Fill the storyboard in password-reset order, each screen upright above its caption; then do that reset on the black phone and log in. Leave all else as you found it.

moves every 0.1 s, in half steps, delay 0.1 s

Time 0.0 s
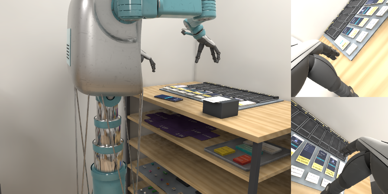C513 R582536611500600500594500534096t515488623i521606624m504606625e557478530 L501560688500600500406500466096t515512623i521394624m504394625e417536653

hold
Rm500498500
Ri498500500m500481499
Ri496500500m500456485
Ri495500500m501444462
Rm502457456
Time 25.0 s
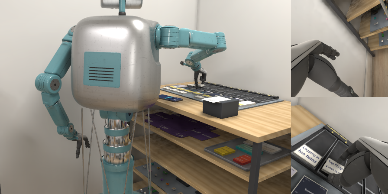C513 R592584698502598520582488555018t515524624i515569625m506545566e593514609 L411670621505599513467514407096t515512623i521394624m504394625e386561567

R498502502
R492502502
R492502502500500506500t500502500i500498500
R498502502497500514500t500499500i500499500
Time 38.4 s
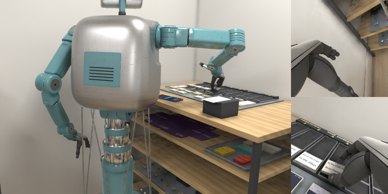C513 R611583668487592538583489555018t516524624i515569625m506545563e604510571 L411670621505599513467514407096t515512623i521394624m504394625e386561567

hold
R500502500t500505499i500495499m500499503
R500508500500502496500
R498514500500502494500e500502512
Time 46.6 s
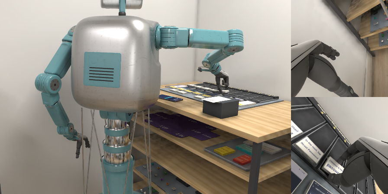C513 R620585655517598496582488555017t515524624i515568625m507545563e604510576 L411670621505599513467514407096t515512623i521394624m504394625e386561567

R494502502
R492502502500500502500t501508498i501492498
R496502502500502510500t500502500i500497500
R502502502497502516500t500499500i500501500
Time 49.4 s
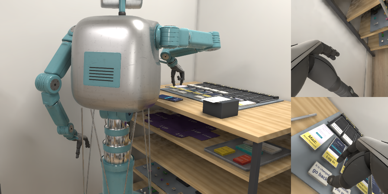C513 R550580675500600500583500556025t515519624i515574625m506544574e586513619 L410670621505599513467514407096t515512623i521394624m504394625e386561567

hold
hold
hold
R500500500
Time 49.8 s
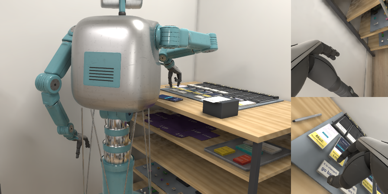C513 R548581675500600500583500556025t515519624i515574625m506544574e585514620 L411670621505599513467514407096t515512623i521394624m504394625e386561567

R500504500
R500516500
R500528500
R500530502
R500524500t500503500i500497500
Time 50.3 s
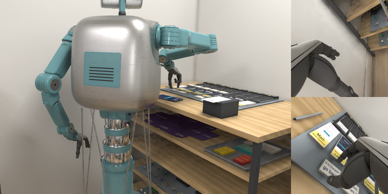C513 R548585675500600500583500556025t515519624i515574625m506544574e584517621 L411670621505599513467514407096t515512623i521394624m504394625e386561567

R500514500t500505500i500495500
R500508500
R500504500t500504500i500495500
Rt500504500i500496500
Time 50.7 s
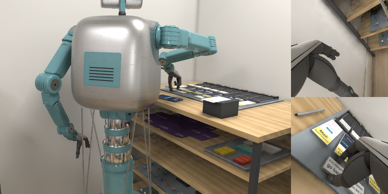C513 R548587675500600500582500557019t515523624i515570625m506544574e584518621 L411670621505599513467514407096t515512623i521394624m504394625e386561567

Rt500502499i500497499
Rt500506499i501493498m500500498
Rt500509498i501490497m500500497
Rm500500497
Rt501510498m500500497
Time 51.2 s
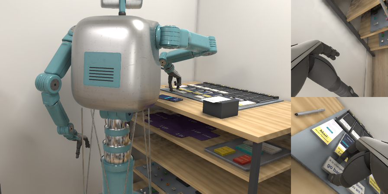C513 R548588675500600500582500557017t515524624i515568625m507544571e584518621 L411670621505599513467514407096t515512623i521394624m504394625e386561567

R502492500m500500497
R504476498m500500497e508478496
R518462493m500500497
R541458482
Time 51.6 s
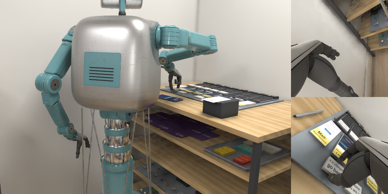C513 R549583675500600500582500557017t515524624i515568625m507544568e586514620 L411670621505599513467514407096t515512623i521394624m504394625e386561567

R567466471500500498500m500500497
R586474463498500496500
R596484458498500494500m500500497e547480420
R598490456498500494500e543480414
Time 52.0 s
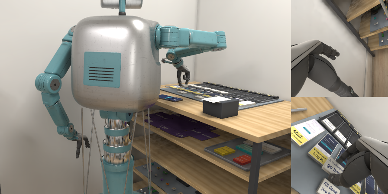C513 R566578667503600500582498557017t515524624i515568625m507544565e596510605 L411670621505599513467514407096t515512623i521394624m504394625e386561567

R600494456498502492500e535486415
R600494456496502492500m500501499
R600496456496502492500
R600498456498502494500
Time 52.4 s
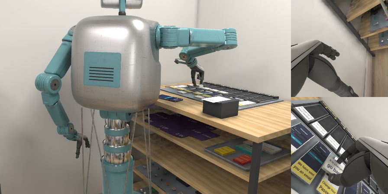C513 R587576658508600498583495556017t515524624i515568625m507545563e602508587 L411670621505599513467514407096t515512623i521394624m504394625e386561567

R600500456498502494500
R600500456498502492500
R600502456498502492500
R598504456498502492500
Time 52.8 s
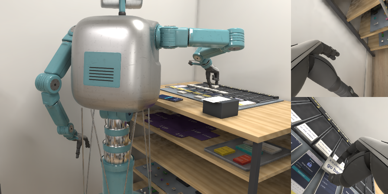C513 R608576649513599496583492555017t515524624i515568625m507545563e604509570 L411670621505599513467514407096t515512623i521394624m504394625e386561567

R596506458498500494500
R588510461498500496500
R569520471
R543530482
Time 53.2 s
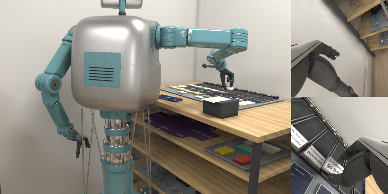C513 R626579641515599495583490555017t515524624i515568625m507545563e603509561 L411670621505599513467514407096t515512623i521394624m504394625e386561567

R520528491500500498500
R506516496
hold
hold
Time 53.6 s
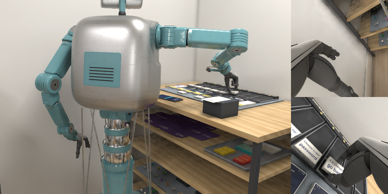C513 R629583640516599495583489555017t515524624i515568625m507545563e603510561 L411670621505599513467514407096t515512623i521394624m504394625e386561567

hold
R500508500
R500514500500498500500
R500514500
hold
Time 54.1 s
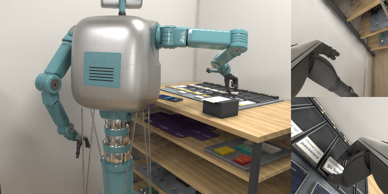C513 R629585640516599495583489555017t515524624i515568625m507545563e603510561 L411670621505599513467514407096t515512623i521394624m504394625e386561567

R494502502
R490502502t500508499i501493499
R496502502498502508500t500503500i500498500
R502502500497502516500t500499500i500501500
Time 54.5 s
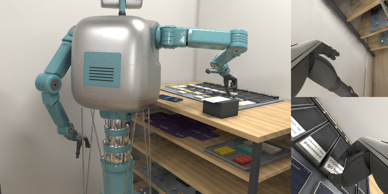C513 R628585640514599494583491555018t515524624i515569625m507545563e603510562 L411670621505599513467514407096t515512623i521394624m504394625e386561567

R504500502497502514500t500498500i500501500
R502500502500500506500t500498500i500501500
Rt500498500i500502500
Rt500496500i500504500
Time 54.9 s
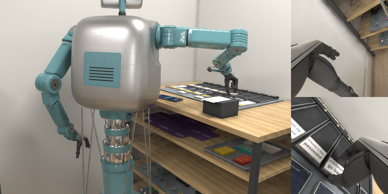C513 R628585640508599493584497555021t515522624i515571625m507545563e603510562 L411670621505599513467514407096t515512623i521394624m504394625e386561567

Rm500500502
Ri500503500m500499506
Ri500502500
R498490498m500500506
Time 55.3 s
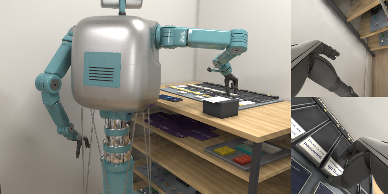C513 R628585640508599493584497555026t515518624i515575625m507544568e603510562 L411670621505599513467514407096t515512623i521394624m504394625e386561567

R496472498498500500500i500501500m500500506
R478460495496500498500t500501500i500499500m500500505
R452462490492498496500
R429472485488498494500e502490504
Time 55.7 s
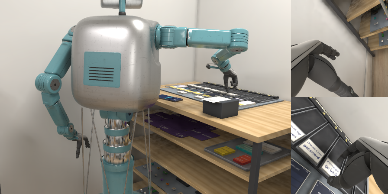C513 R623579639510599491583497555025t515519624i515575625m507544574e603509560 L411670621505599513467514407096t515512623i521394624m504394625e386561567

R411484480484498491500
R403494480484498491500
R399502478482498493500
R401504478482498493500
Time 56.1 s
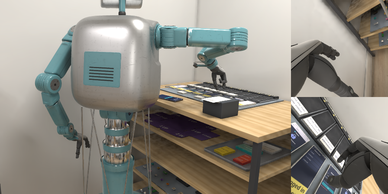C513 R604577634516597481582498557025t515519624i515574625m507544574e604508565 L411670621505599513467514407096t515512623i521394624m504394625e386561567

R401506478482498493500e501502572
R405508478484498493500e499502578
R415508481486498493500e493504584
R431516483488500494500e491512576
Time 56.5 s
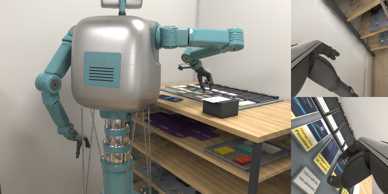C513 R585578629522593471581499558025t515519624i515574625m507544574e603509580 L411670621505599513467514407096t515512623i521394624m504394625e386561567

R452522490492500496500
R472520495
R490510498498500500500
hold
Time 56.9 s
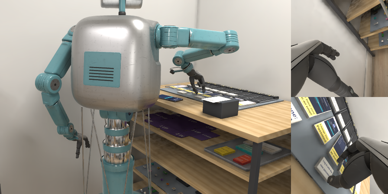C513 R578581627524591468581499558025t515519624i515574625m507544574e602512588 L411670621505599513467514407096t515512623i521394624m504394625e386561567

R500500500
hold
R500502500
R500516502
R500528502
R500530502
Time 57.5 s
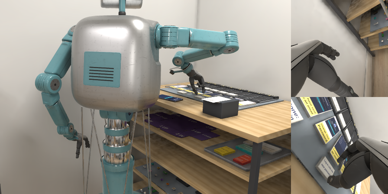C513 R578583628524591467581500558025t515519624i515574625m507544574e601513589 L411670621505599513467514407096t515512623i521394624m504394625e386561567

R500524500t500503500i500498500
R498516500t500505500i500496500
R500508500i500496500
R500504500t500504500i500496500
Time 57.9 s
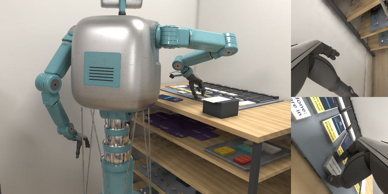C513 R578588628524591467581500558020t515522624i515572625m507544574e601515590 L411670621505599513467514407096t515512623i521394624m504394625e386561567

Rt500505500i500496500
Rt501502500i500498500
Rt501504499i500497499
Rt501508498i501493498m500500497
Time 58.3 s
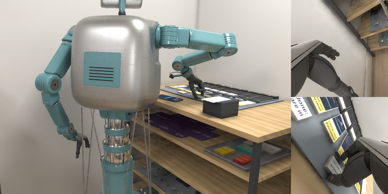C513 R578588628524591467581500558019t514523625i515570625m507544574e601515590 L410670621505599513467514407096t515512623i521394624m504394625e386561567

Rt501511498i501491498
Rm500500497
R502492500t502511498m500500497
R504478498t502511498i501491499m500500497
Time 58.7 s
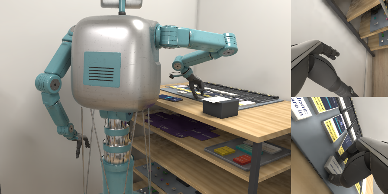C513 R578587628524591467581500558017t514524624i515569625m507544570e601515590 L410670621505599513467514407096t515512623i521394624m504394625e386561567

R516464499t501509498i501492498m500500497
R536456499498500498500t501505499i501495499m500500497
R562462498498500496500t500504499i500496499m500500497
R584474497498502494500
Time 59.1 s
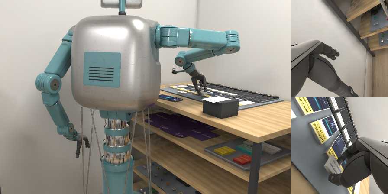C513 R585579628525591467581499558017t515524624i515569625m507544566e603511582 L411670621505599513467514407096t515512623i521394624m504394625e386561567

R598482496498502492500m499500500e504482438
R602488498498502490500t500506499i501495499
R602494496498502490500t500507499i501494499m500501500
R604498496496502490500t500508499i501493499m500501499
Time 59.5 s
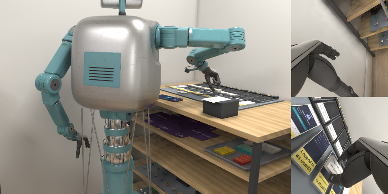C513 R606577627530589465582495557017t515524624i515569625m506544566e604508569 L410670621505599513467514407096t515512623i521394624m504394625e386561567

R604500496498504490500t501509498i501491498m500501498
R602502498498504490500t501510498i501490498m500500498
R596506498498502492500m500500498
R588512498498500492500
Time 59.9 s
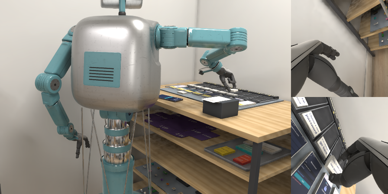C513 R628577626534586462583491555017t515525624i515569625m506545564e604509564 L411670621505599513467514407096t515512623i521394624m504394625e386561567

R568522497i502490498
R540532498
R516530501
Rt501506499i501493499
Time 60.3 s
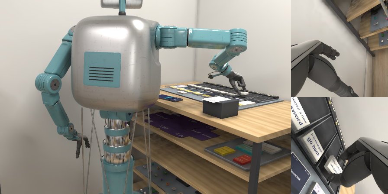C513 R638582626536585462583489555017t515525624i516569625m506545563e604510565 L411670621505599513467514407096t515512623i521394624m504394625e386561567

R500504500t500504499i500496499m500500501
Rm500499502
Rm500499503
hold
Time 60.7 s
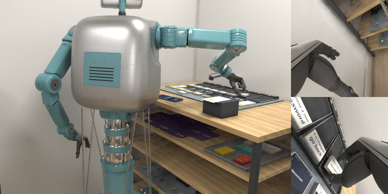C513 R638583626536585462583489555017t515524624i515569625m506544565e604510565 L411670621505599513467514407096t515512623i521394624m504394625e386561567

R500506498504500498500
R500514498506498496500
R498512498
R498506500
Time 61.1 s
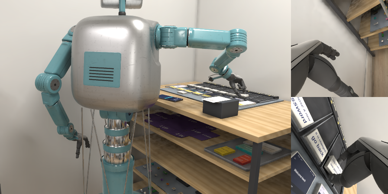C513 R638585626538586465582486556017t514524624i515569625m506544566e604511565 L411670621505599513467514407096t515512623i521394624m504394625e386561567

R494502502
R492502502t500503500i500496500
R496502502500500508500t500501500i500499500
R502502502497500516500t500499500i500501500
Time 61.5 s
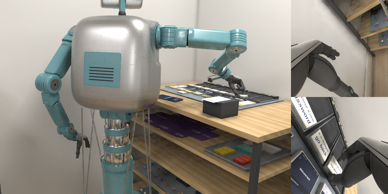C513 R637585626536586465582488556018t514524624i515570626m506544566e604511565 L411670621505599513467514407096t515512623i521394624m504394625e386561567

R502500500499502514500t500499500
R500500500t500498500i500502500
R500500500500500502500t500497500i500503500
Rt500495500i500504500m500500501
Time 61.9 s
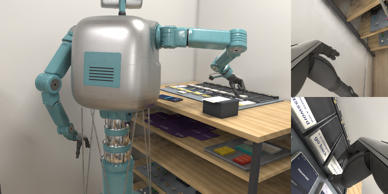C513 R637586626531588464583494555021t514522624i515572625m506544566e604510564 L411670621505599513467514407096t515512623i521394624m504394625e386561567

Rt501496500i500504500m500500504
Rm500500506
Rm500500506
R498488502m500500504
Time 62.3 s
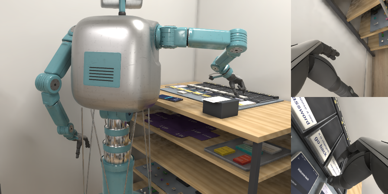C513 R637585626531588464583494555026t515518624i515576625m506544572e604510564 L411670621505599513467514407096t515512623i521394624m504394625e386561567

R492468504
R470458511504500504500m500500501
R441464524510500508500m500500501e502484500
R417476535514500511500t500503500i500497500e501488516
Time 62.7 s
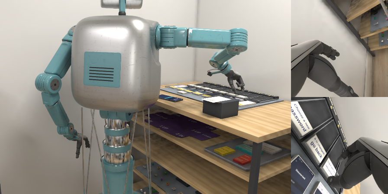C513 R630579629528590467583494555027t515518624i515576625m506544574e604508563 L411670621505599513467514407096t515512623i521394624m504394625e386561567

R404484540514500511500t501507499i501493499m500500498
R398494542514500513500t500503500i500497500m500500501
R396496544514500513500t500499500i500501500m500500501
R396498542513502515500
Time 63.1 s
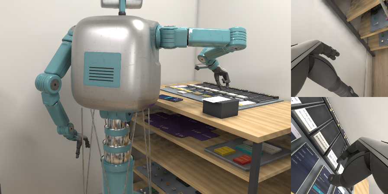C513 R609577638521595476584495555021t515522624i515573625m506543574e604508570 L411670621505599513467514407096t515512623i521394624m504394625e386561567

R396500542515500515500e498498556
R396502542516500513500e495496564
R398502542514500513500e491496572
R398504542514500513500
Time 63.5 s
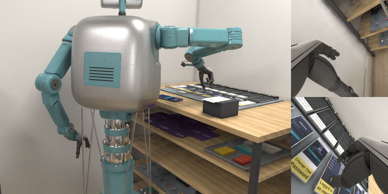C513 R587577647512598487584497554024t515520624i515574625m506544574e603507584 L411670621505599513467514407096t515512623i521394624m504394625e386561567

R398504542516500513500
R400506542516500513500
R406508538514500513500
R423512531510500510500e473512563
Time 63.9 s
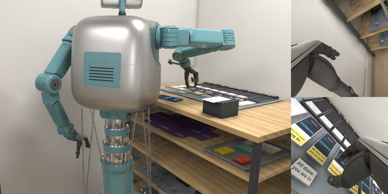C513 R566578656503600497584499554024t515520624i515574625m506544574e598510599 L411670621505599513467514407096t515512623i521394624m504394625e386561567

R445518524506500506500
R467516515
R488510506502500502500
hold
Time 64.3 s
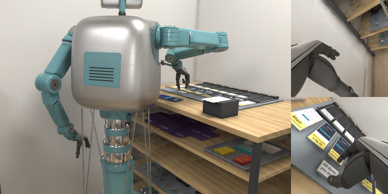C513 R558581659500600500584500554024t515520624i515574625m506544574e595512606 L411670621505599513467514407096t515512623i521394624m504394625e386561567

hold
R500500500
R500502500
R500514500
R500528500
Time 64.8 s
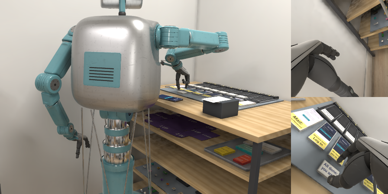C513 R558581659500600500584500554024t515520624i515574625m506544574e595513606 L411670621505599513467514407096t515512623i521394624m504394625e386561567

R500530500
R500524500t500502500i500497500
R500516500t500505500i500495500
R500508500
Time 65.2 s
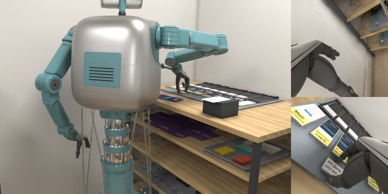C513 R558587659500600500584500554023t515520624i515573625m506544574e594516607 L411670621505599513467514407096t515512623i521394624m504394625e386561567

Rt500504500i500495500
R500502500t500501500i500495500
Rt500502499i500496499m500500499
Rt500507499i501493498m500500497
Rt500510498i501490497
Rt501510498m500500497
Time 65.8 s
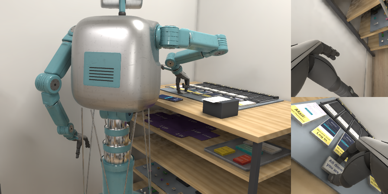C513 R558588659500600500584500554017t515524624i515569625m506544572e594516607 L411670621505599513467514407096t515512623i521394624m504394625e386561567

Rt501510498i501490498m500500497
R500492500m500500497
R504474498m500500497
R520462491m500500497
R543460478e526470449
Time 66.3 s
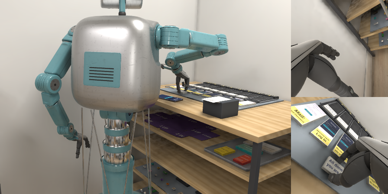C513 R559584659500600500584500554016t515525624i515569625m506544568e596514604 L411670621505599513467514407096t515512623i521394624m504394625e386561567

R568466463500500498500m500500497e533468423
R584476453498500496500e536474401
R594486448498500494500m500500497
R596490448498500494500
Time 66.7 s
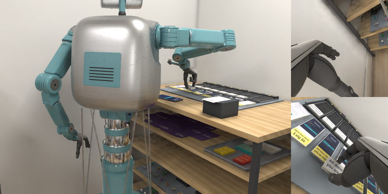C513 R573578651502600500584499554016t515525624i515569625m506544565e602509585 L411670621505599513467514407096t515512623i521394624m504394625e386561567

R596492446498500494500
R596494448498500494500m500501499
R596496448498500492500
R598496448498500492500
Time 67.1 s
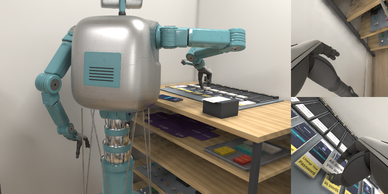C513 R594577640506600499584496554017t515525624i515569625m506544563e603509562 L411670621505599513467514407096t515512623i521394624m504394625e386561567

R598498446498500494500
R596498446498500494500
R596500448498500494500
R596502448498500494500e476504441
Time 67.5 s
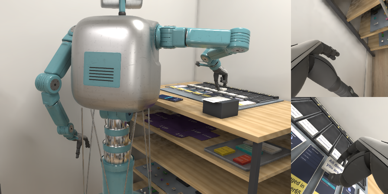C513 R614576629510599497584493554017t515525624i515569625m506545563e599509545 L411670621505599513467514407096t515512623i521394624m504394625e386561567

R596502448498500494500e478506451
R596504448498500494500e482504459
R592506450498500494500e487500469
R586510453e491500480
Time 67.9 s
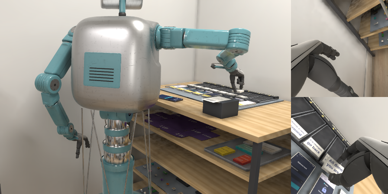C513 R635577618514599496583490555017t515525624i515569625m506545563e596509536 L410670621505599513467514407096t515512623i521394624m504394625e386561567

R568518463500500496500e496500492
R543530476e502500502
R521528487e506500506
R508516496e504502504
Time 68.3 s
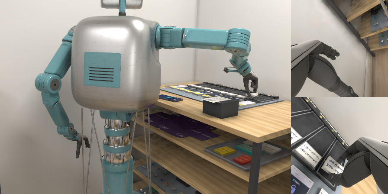C513 R647581611516599496583489555017t515525624i515569625m506545563e595509536 L411670621505599513467514407096t515512623i521394624m504394625e386561567

R502504500500500500500e502502502
Re502500500
hold
hold
R500508500
